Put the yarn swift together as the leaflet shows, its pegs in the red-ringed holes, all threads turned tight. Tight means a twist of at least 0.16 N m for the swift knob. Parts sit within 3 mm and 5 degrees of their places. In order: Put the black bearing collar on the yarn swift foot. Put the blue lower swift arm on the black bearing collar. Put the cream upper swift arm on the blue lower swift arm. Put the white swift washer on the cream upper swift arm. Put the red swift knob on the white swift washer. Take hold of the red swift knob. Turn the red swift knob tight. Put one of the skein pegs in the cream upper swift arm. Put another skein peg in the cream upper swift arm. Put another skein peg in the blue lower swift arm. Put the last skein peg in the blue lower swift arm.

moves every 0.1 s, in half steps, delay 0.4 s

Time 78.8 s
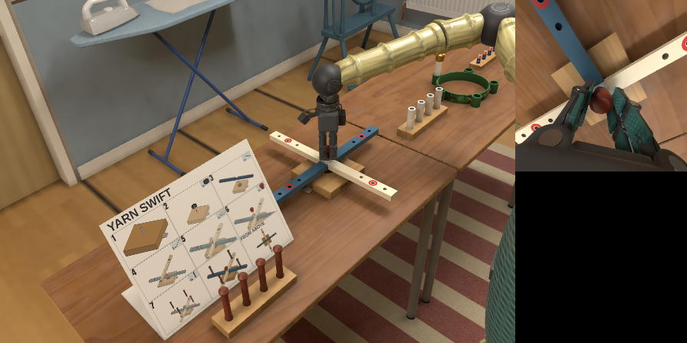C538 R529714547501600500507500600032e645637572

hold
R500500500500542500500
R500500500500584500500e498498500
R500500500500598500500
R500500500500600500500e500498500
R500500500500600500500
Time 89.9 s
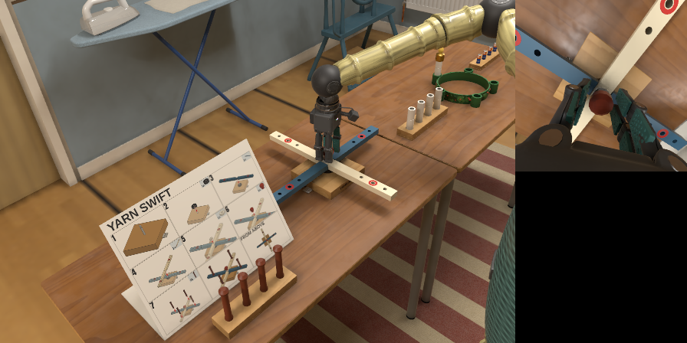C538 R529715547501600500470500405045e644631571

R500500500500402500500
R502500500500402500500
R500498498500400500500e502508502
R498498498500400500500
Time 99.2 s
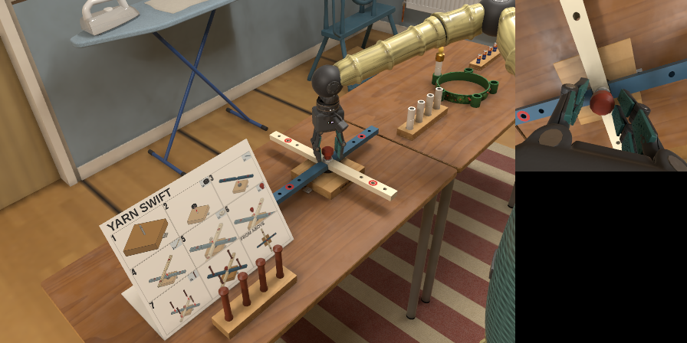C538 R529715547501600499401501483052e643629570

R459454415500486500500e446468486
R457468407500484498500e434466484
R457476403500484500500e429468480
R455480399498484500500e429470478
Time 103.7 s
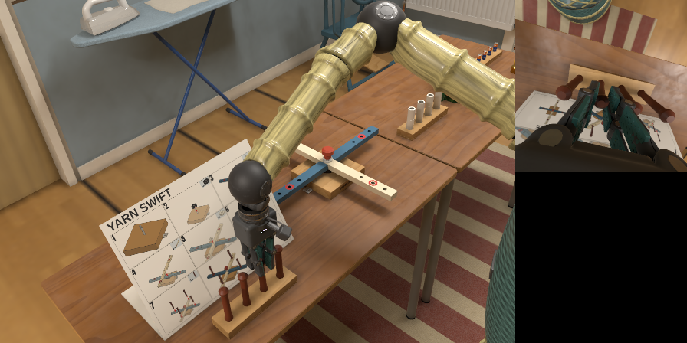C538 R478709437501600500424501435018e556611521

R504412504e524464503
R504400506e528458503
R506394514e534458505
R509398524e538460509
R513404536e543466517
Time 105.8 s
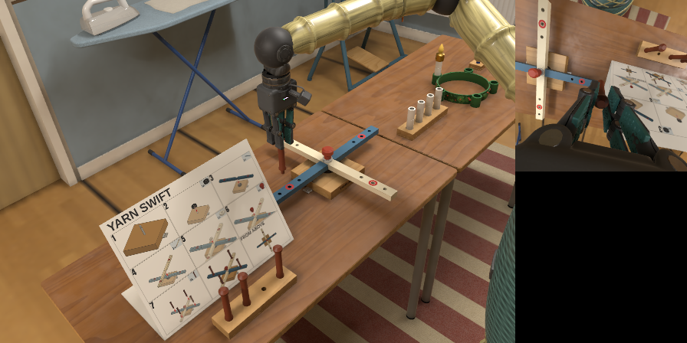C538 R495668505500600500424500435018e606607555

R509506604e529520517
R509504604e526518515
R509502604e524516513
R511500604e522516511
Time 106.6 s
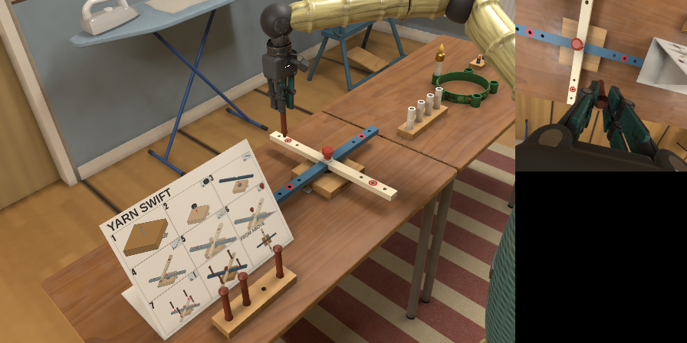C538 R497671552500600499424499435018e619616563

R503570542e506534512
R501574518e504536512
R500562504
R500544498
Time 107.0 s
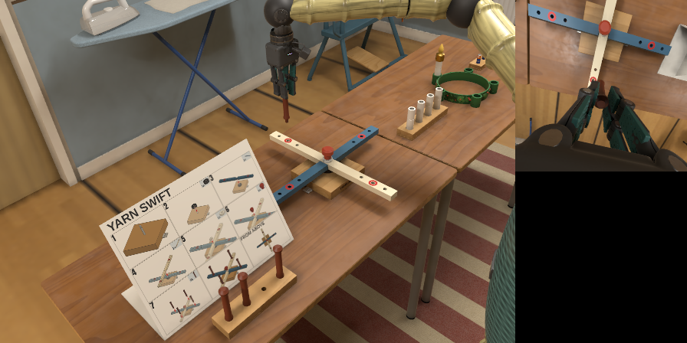C538 R500675574500600499424499435018e621621565

R500528496
R498516496
R498508498
hold
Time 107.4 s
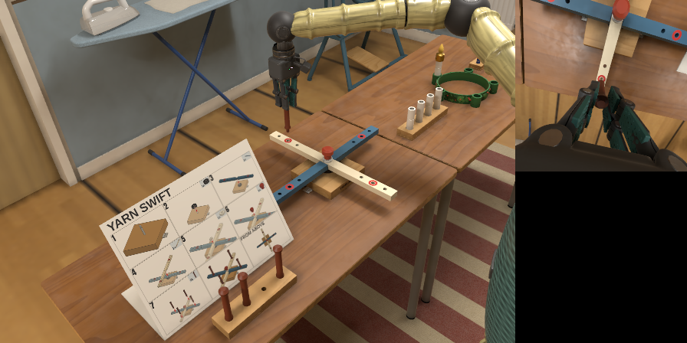C538 R500691578499600500424499435018e621626567

hold
hold
R500502498
R500506498
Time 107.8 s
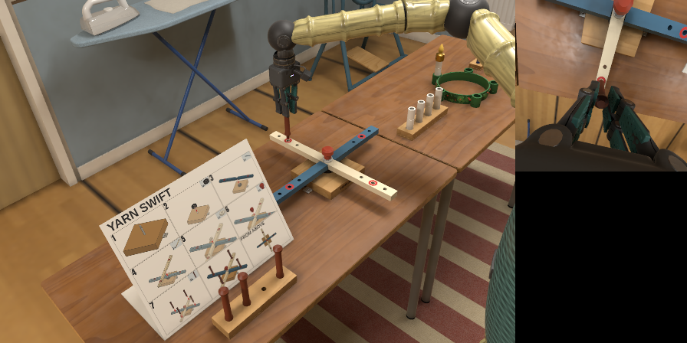C538 R500694578499600500424499435018e621627567

hold
R500500498
hold
hold
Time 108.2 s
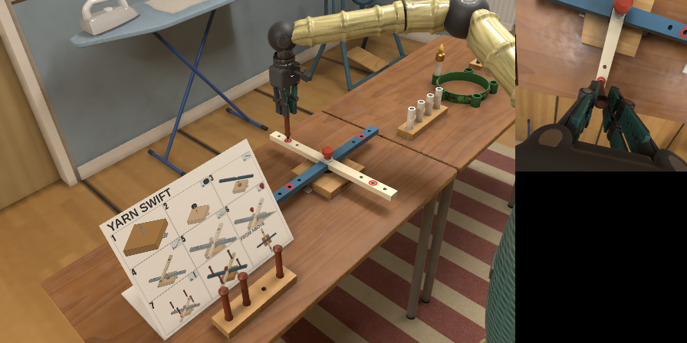C538 R500695578499600500424499435018e621627567

R498500498
R498500498500502500500
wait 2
R500498498
hold
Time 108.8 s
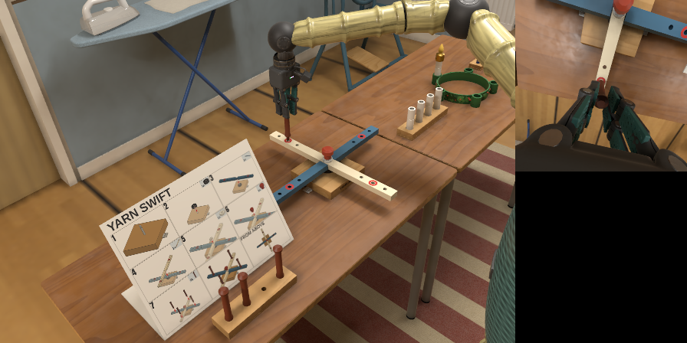C538 R500695577499600500424499435018e620627567

R500502498
R500508498
R500512500
R498514500
R498512498
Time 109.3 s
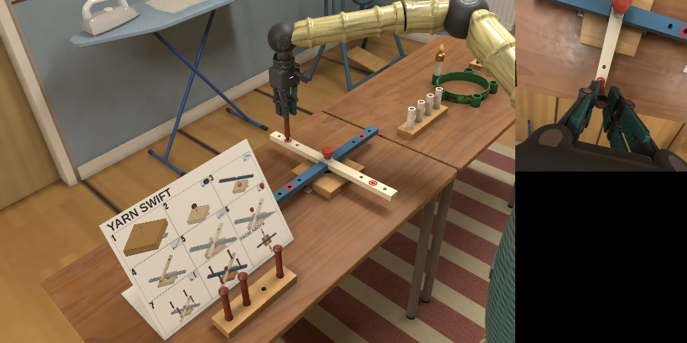C538 R500695577499600500424499435018e620627567

R500508498e502508502
R500506498e502508502
R500506498e500506502
hold
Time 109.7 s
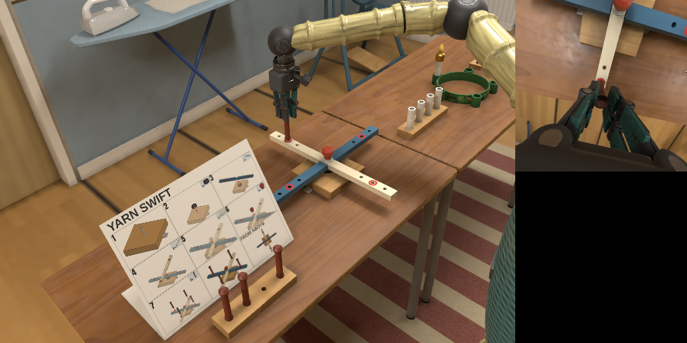C538 R500698577499600500424499435018e620628567

hold
hold
R500498500500500500522
hold
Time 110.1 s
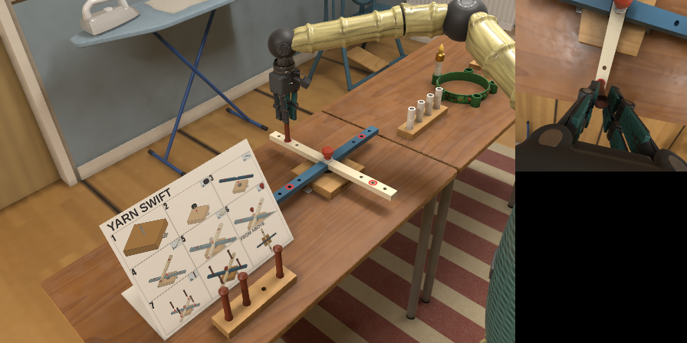C538 R500700577499600500424499435018e620629567

hold
hold
R500484498
R500458496
R501440476
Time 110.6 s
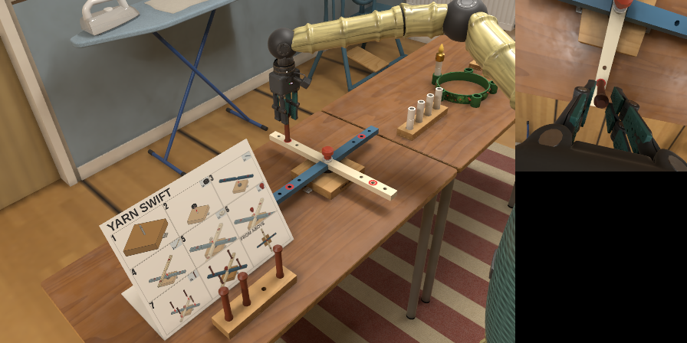C538 R500699577499600500424499435041e620629567

R502438440e506476494
R501450412e504478494
R501468400e500480494
R501480394e494478492
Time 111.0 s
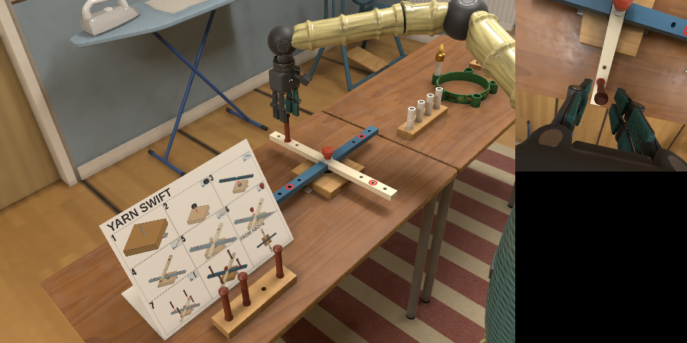C538 R500694577499600500424499435040e621626567

R499486392e486478490
R500488390e482480489
R498490390e478482489
R496492390e472480485
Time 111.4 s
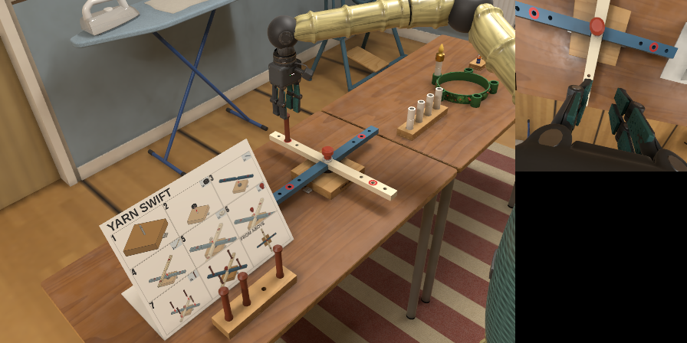C538 R500684557499600500424499435040e621621565

R494492390500498498500e467478483
R494492390e463478481
R494494390e461476479
R491498392e457478477
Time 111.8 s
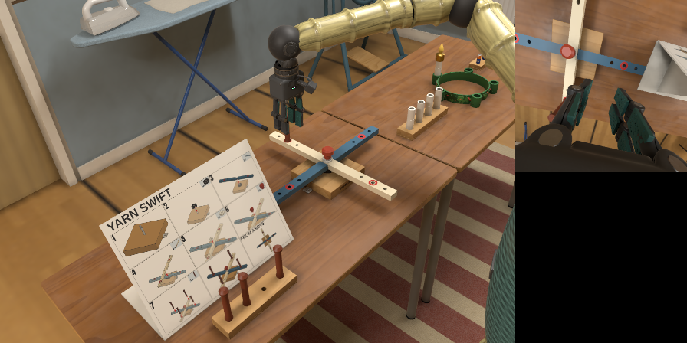C538 R500682534499600500424500435040e617616562

R489498394e451480474
R487502392e445482470
R485504391e441482466
R483510393e439484464
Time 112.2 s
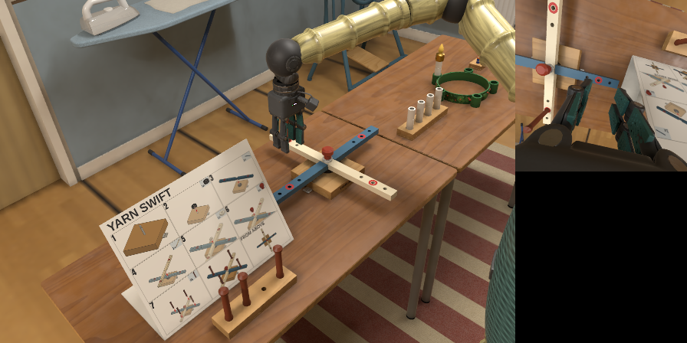C538 R499681510500600501424501435040e608611557

R481514395e435486460
R479518395e431488456
R477522395e429492454
R475526399e430496452
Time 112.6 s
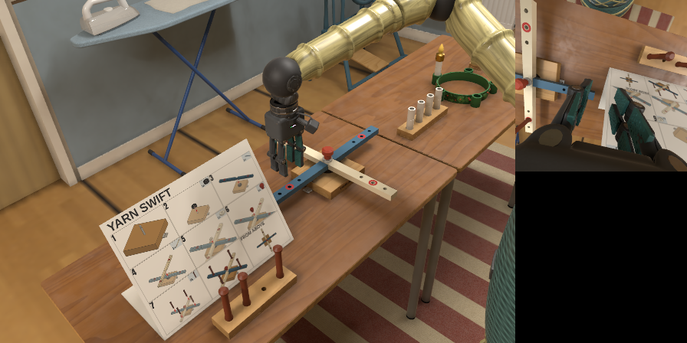C538 R496682483500600501424501435040e595606550

R477530407e432502452
R480534423e441506458
R486540444e455512471
R493538468e471516483
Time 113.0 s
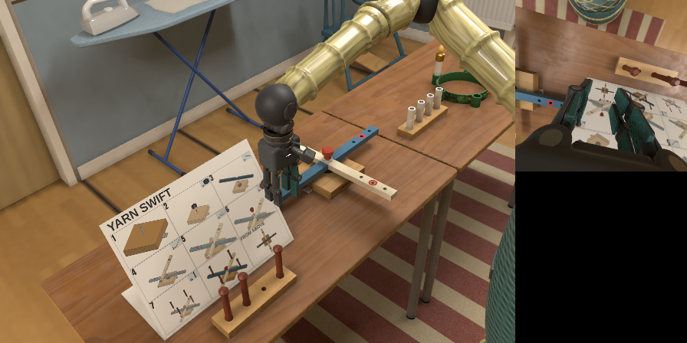C538 R491687460500600501424501435040e579604539

R498532490
R500522498
R500512500
hold
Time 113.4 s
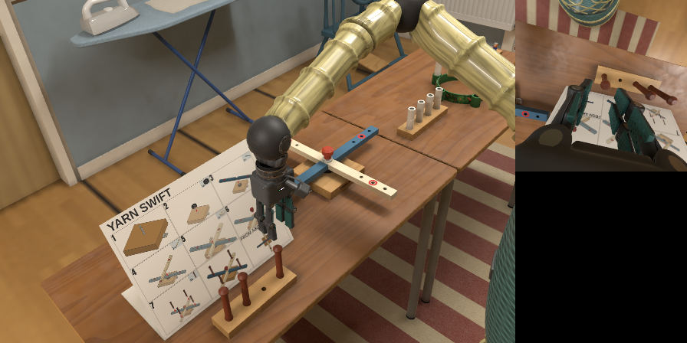C538 R488694447500600501424501435040e569606531

hold
R500500500
hold
hold
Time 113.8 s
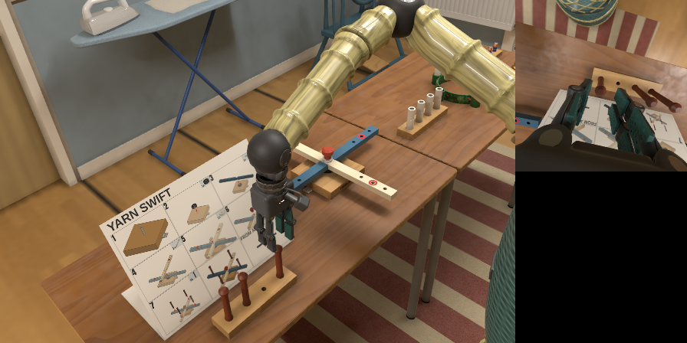C538 R488698447500600501424500435040e568607531

hold
R500516500
R500534500e490518502
R500540500e488520502
R500534500e490516500
R502526498e492512500
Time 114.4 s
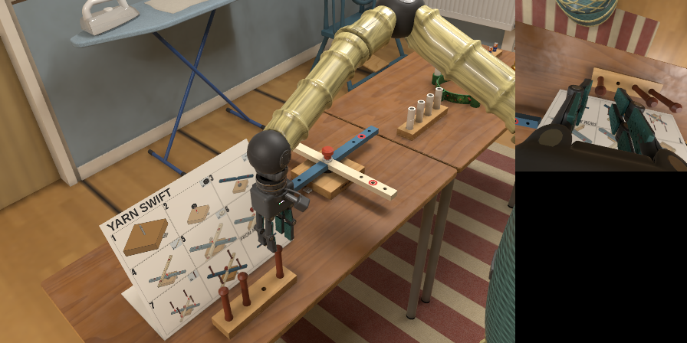C538 R488699447500600501424500435040e568608531

R500520498e494510500
R500510500
R500502500
hold
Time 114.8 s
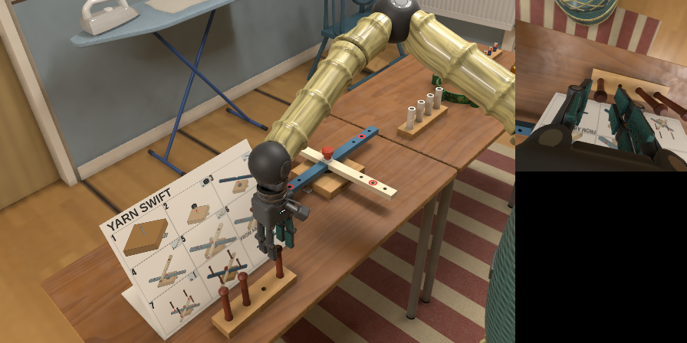C538 R488707447500600501424501435040e565612532

R500498500500502500460
R500500500
hold
hold
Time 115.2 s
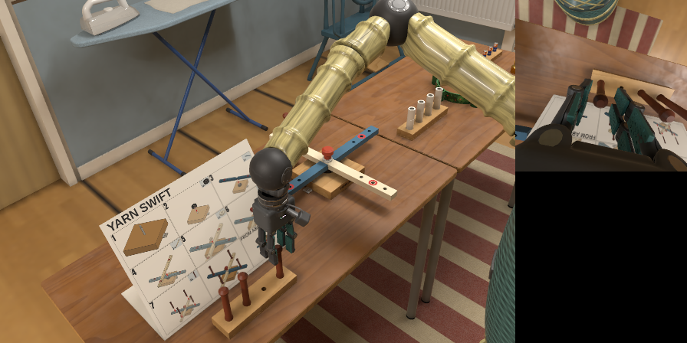C538 R488709447500600501424500435040e565612532

hold
hold
hold
hold
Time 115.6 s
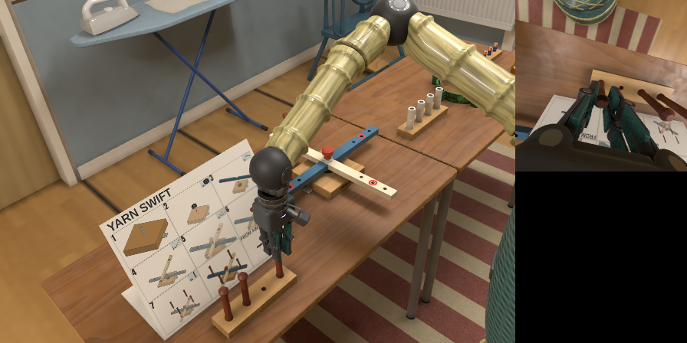C538 R488708447500600501424500435018e565612532

hold
R498502500
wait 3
R502474500
R508446506e522476507
R529434531e547476528
R550440558e573476546
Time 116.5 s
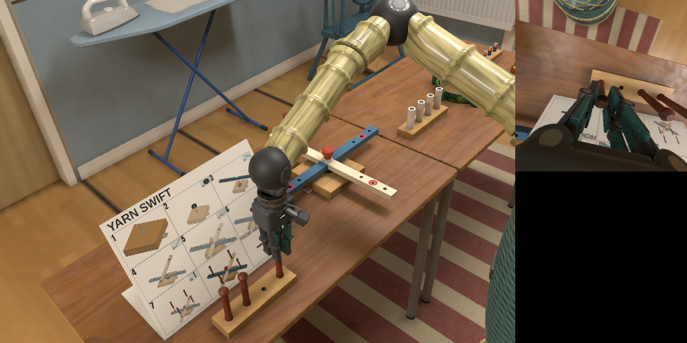C538 R488708447500600500424501435018e565612532

R564452570e588482555
R570464574e594490557
R572472576e596498557
R574476578e598502555
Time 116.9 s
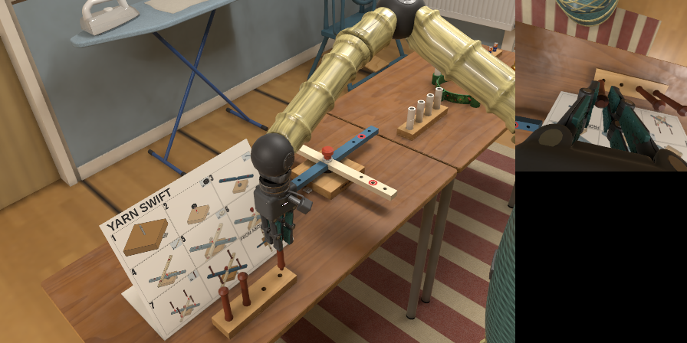C538 R492698452499600501424500435018e575607538

R576484576e602508553
R578486577e606514549
R578488577e609518546
R578490577e611522542
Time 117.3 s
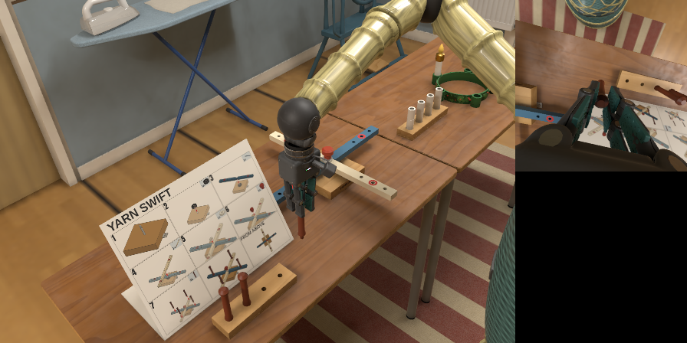C538 R507690468499600500424499435018e597606550

R578492575500498500500e613528536
R580492575e615534532
R580494577e615540528
R578498575e611546522
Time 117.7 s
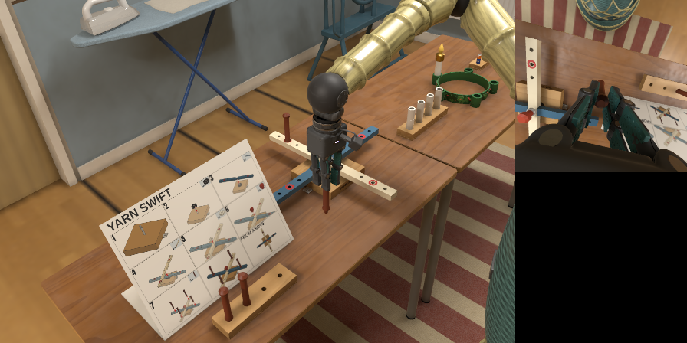C538 R526686488499600500424499435018e621610561

R576502572e608550515
R572510568e600554511
R556524552
R539536535
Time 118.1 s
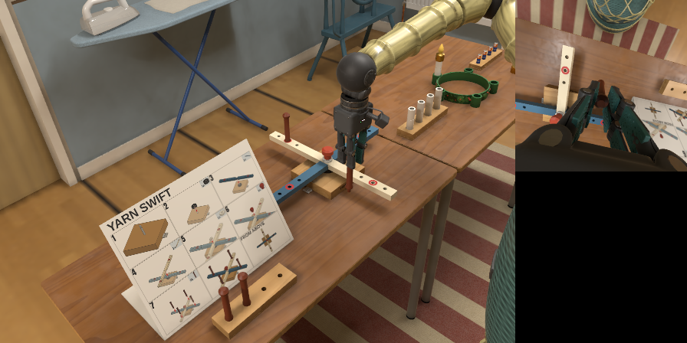C538 R541685502498600499424498435018e647619568

R517536519
R506528506
R500516500
R500506498
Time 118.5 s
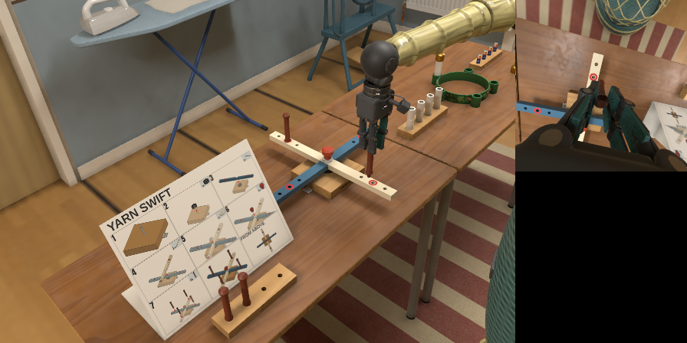C538 R556689516499600499424499435018e665630570

R500502498
hold
hold
hold
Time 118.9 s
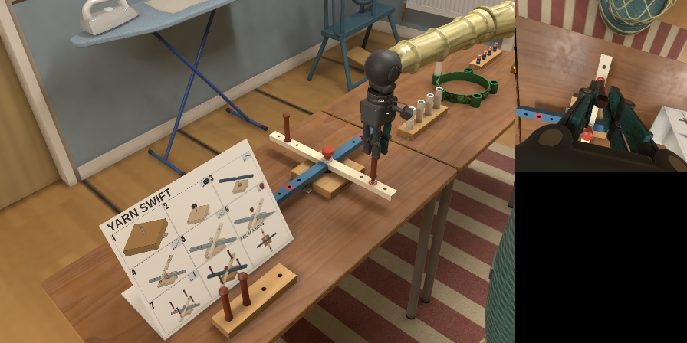C538 R557694517499600500424499435018e666631570

R500502500
R500504500
R500506500
R500508500
R500512500
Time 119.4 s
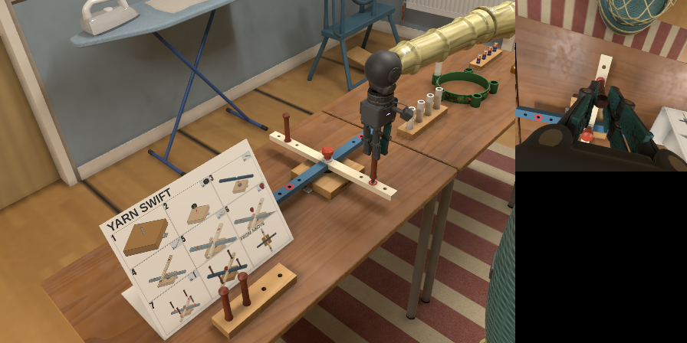C538 R557694517499600500424499435018e666631570

R500514500
R500512498
R500508498
R500506498
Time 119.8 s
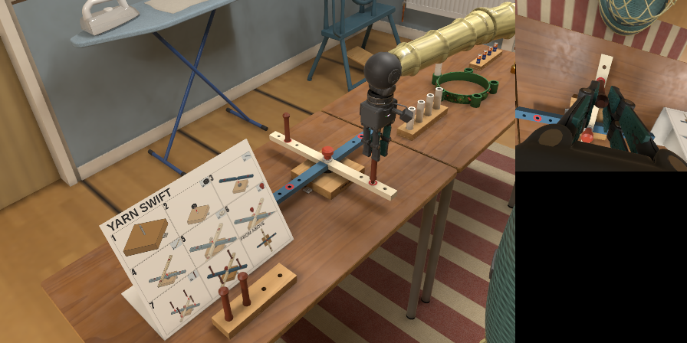C538 R557696518499600500424499435018e666632570

R500506500
hold
hold
hold
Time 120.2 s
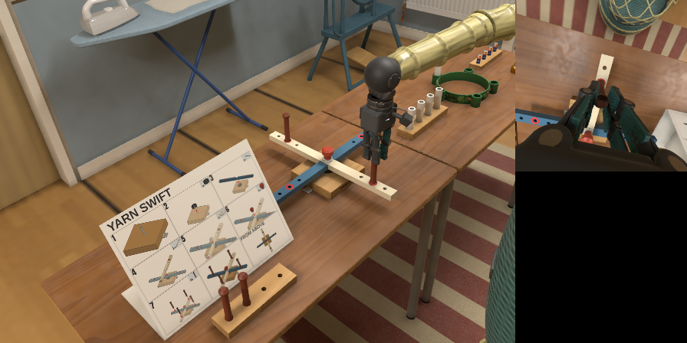C538 R557698518499600500424499435018e666633570

R498500498500500500521
hold
hold
hold
R500482498
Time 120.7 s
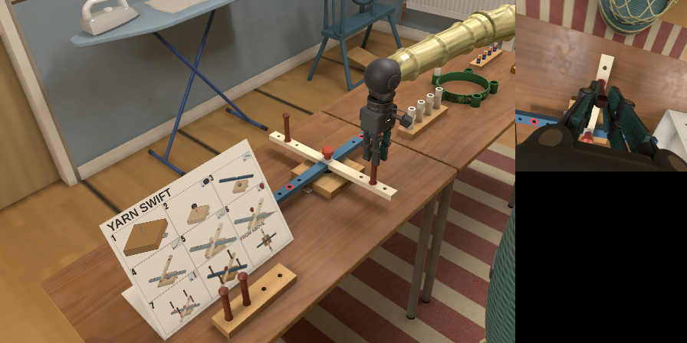C538 R557699518499600500424499435018e666633570

R498456498
R483442479e476476497
R456446451
R432460432
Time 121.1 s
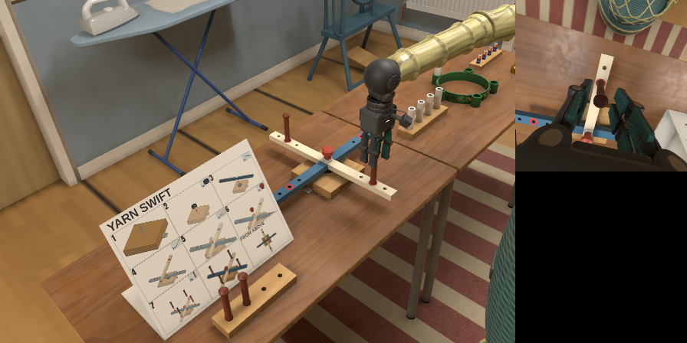C538 R557699518499600500424499435039e666632570

R422472421
R425482420e385444478
R422488421e385454474
R420494421500500500500e385458470
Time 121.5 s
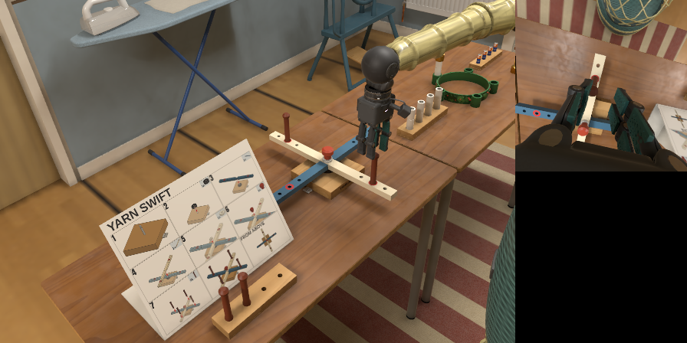C538 R550687511499600500424499435039e653622568

R420496421e385462464
R420498421e389468460
R420500421e391474456
R418502421e394480451
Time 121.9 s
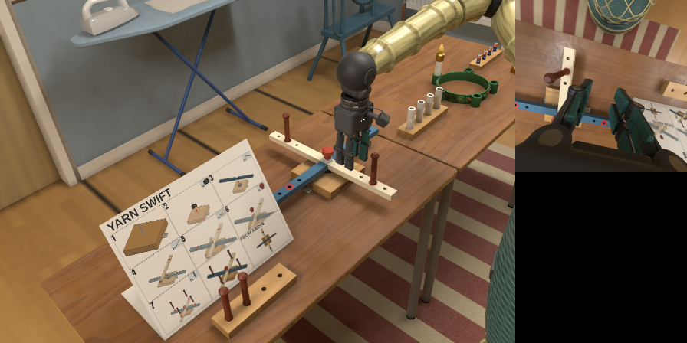C538 R531684491500600501424500435039e627610562

R418504423e398484449
R418506423e400488445
R418506423e402492441
R418508423e406498439
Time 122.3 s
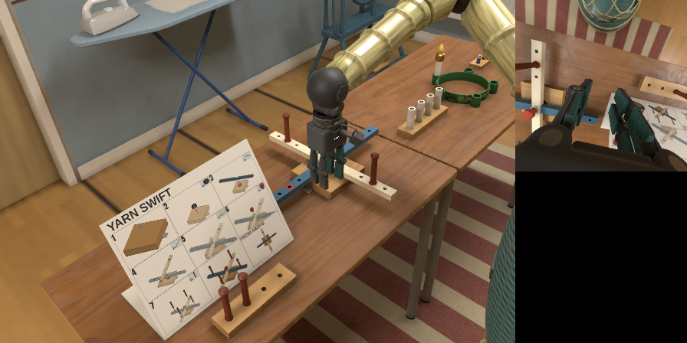C538 R516683476500600501424501435039e603604552

R418508423e410502437
R418510423500500500500e412506433
R420512423e414508429
R422514425e420512431
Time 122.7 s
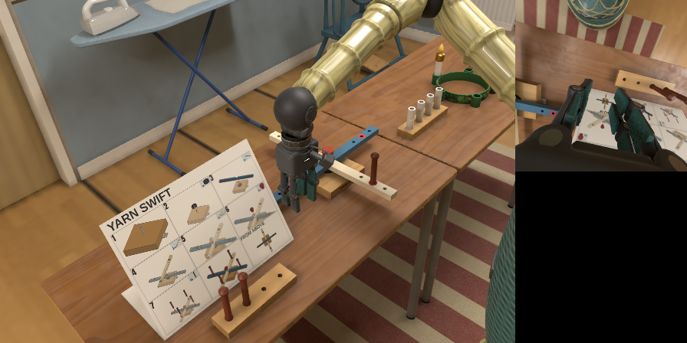C538 R498685459500600501424501435039e581601538

R426520428e426516432
R438530436e438520440
R456538451e451524456
R475540469
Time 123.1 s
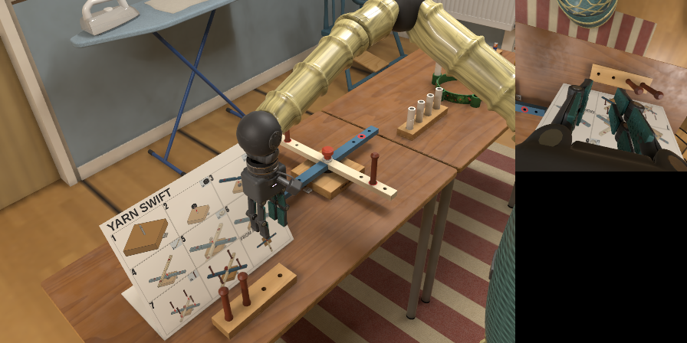C538 R479687440501600501424502435039e562603523

R490536488
R498524498
R500512500
hold
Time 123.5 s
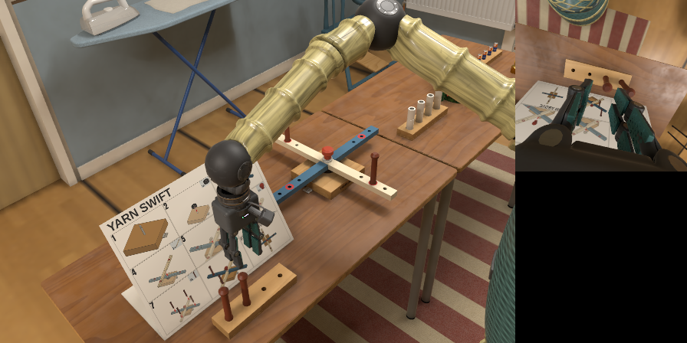C538 R469694429501600501424502435039e550608512

R500502500
hold
hold
hold
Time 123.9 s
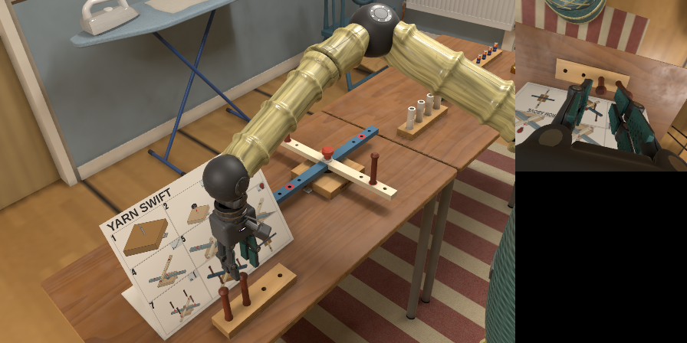C538 R468698428500600501424501435039e549609511

R500518498
R498534500e492520502
R498540500e490526504
R500534500
R502526500
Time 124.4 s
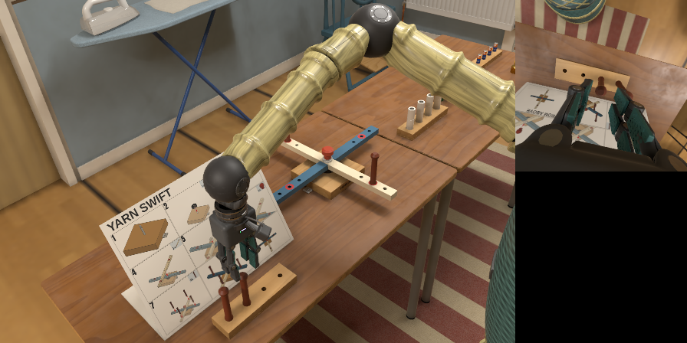C538 R468701428500600501424501435039e549609511

R500518498
R500510500
hold
hold
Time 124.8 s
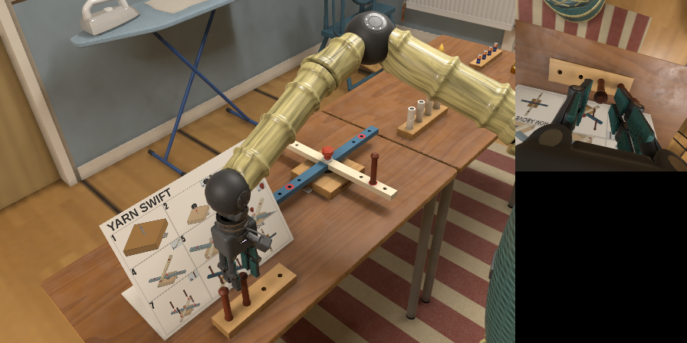C538 R468708428500600501424501435039e547613512

R500498500500500500460
hold
hold
hold
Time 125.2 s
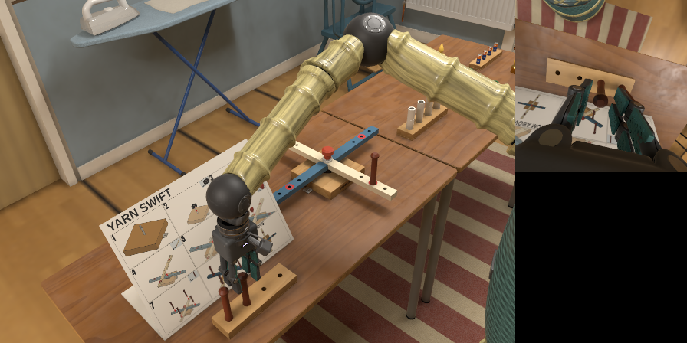C538 R468709428500600501424501435039e547614511

hold
hold
R500474500
R504450506e516480509
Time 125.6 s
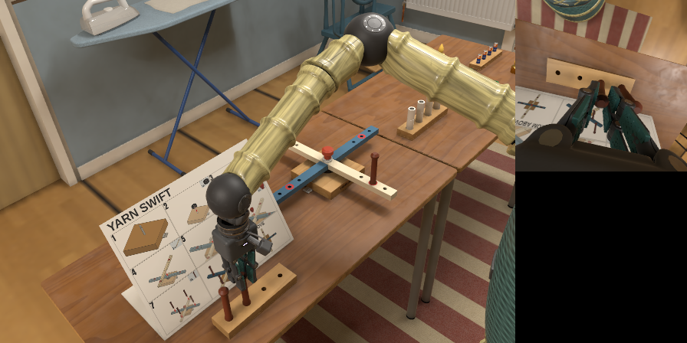C538 R468709428500600501424501435018e547614511

R519438529e533476529
R534442555e552470548
R542450575e564474560
R547462582e568484566
R549470584e570486564
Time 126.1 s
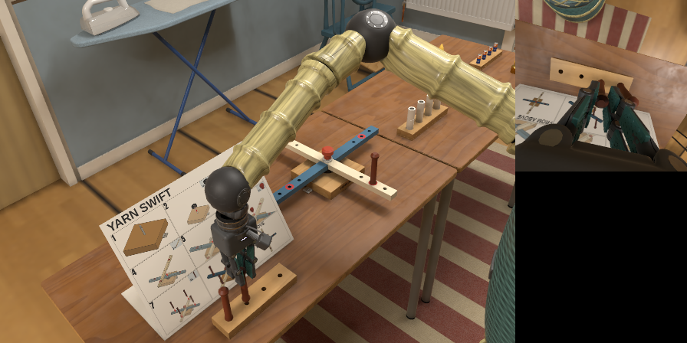C538 R469702429500600501424501435018e551610514

R549474586e572488562
R549474586e576492560
R549474586e578496559
R551476586e578498555
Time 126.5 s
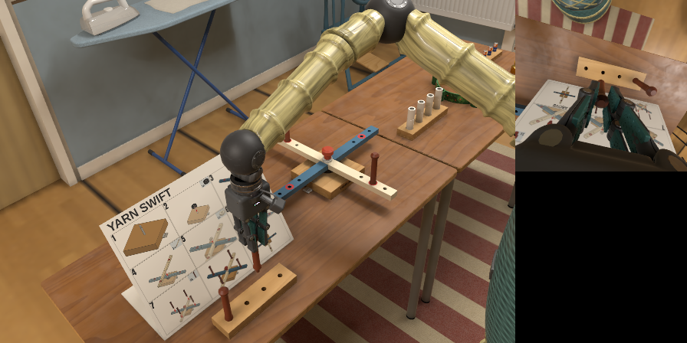C538 R478691446500600500424500435018e566605528

R551476586e580500553
R545480589e578506551
R537486593e575512546
R527494597e567516540
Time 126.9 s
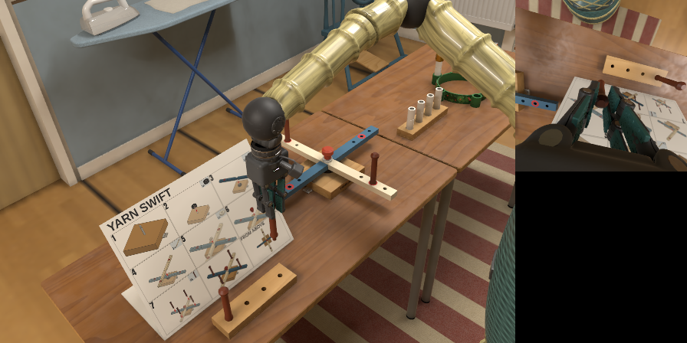C538 R489686465500600500424500435018e583604542

R517500599500500500500e559520536
R507506600e551522532
R499512600e537524525
R493520592e527526521
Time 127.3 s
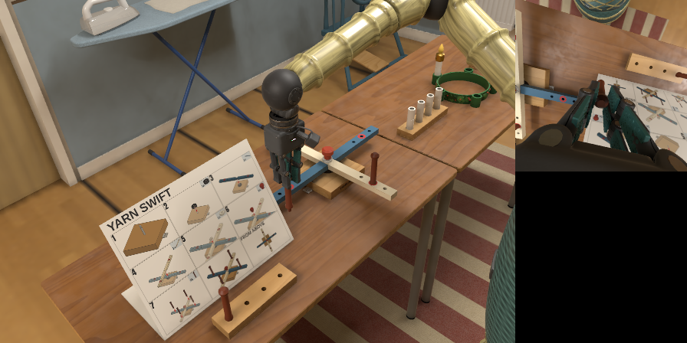C538 R499682488500600500424500435018e600607552

R491524582e519524517
R494532562e512522512
R497536538e506520510
R497534516e500516506
